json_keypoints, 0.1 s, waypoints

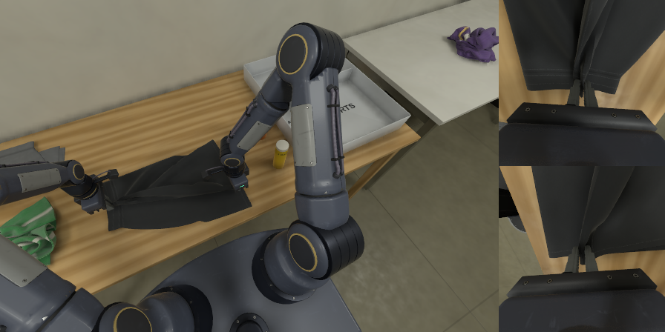R 376 -139 39, 0 0 -100, 100 0 0, 11. L 497 290 38, 0 0 -100, -100 0 0, 8. Base. Head -25 59. Camera 35 -28 774, 46 -22 -86, -42 -91 0
{"right": {"points": [376.3, -138.7, 158.7, 360.6, -138.8, 38.7, 391.2, -138.7, 38.6]}, "left": {"points": [496.6, 289.5, 157.5, 482.7, 289.7, 37.5, 510.4, 289.8, 37.5]}, "base": [0.0, 0.0, 0.000], "head": [-0.439, 1.029]}

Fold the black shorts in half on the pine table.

{"right": {"points": [367.8, -139.3, 157.8, 354.8, -139.5, 37.8, 379.9, -139.5, 37.7]}, "left": {"points": [494.6, 290.0, 156.1, 480.4, 289.8, 36.1, 508.7, 289.9, 36.1]}, "base": [-0.2, 0.0, 0.000]}
